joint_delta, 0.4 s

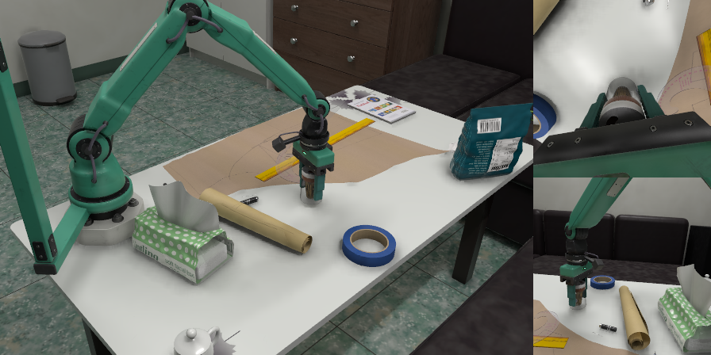R joints -13 36 99 45 -17, 472 108 537, 0 0 -100, -50 87 0, 54. Camera 406 -965 1230, -3 85 -53, 100 4 0

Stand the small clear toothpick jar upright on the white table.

R536410511579464494
